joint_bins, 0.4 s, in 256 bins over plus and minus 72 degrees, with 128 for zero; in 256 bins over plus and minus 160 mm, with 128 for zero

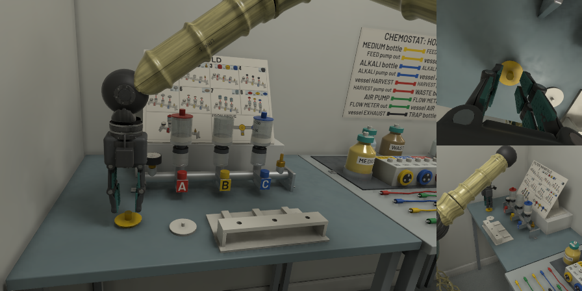R joints 116 12 45 95 118 53 -87, 748 37 58, 0 0 -100, -49 -87 0, 34. Torso joints 615. Camera 227 265 362, 70 -65 -29, -66 -75 8

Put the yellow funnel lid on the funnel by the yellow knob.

126 126 126 127 127 125 129 78 129
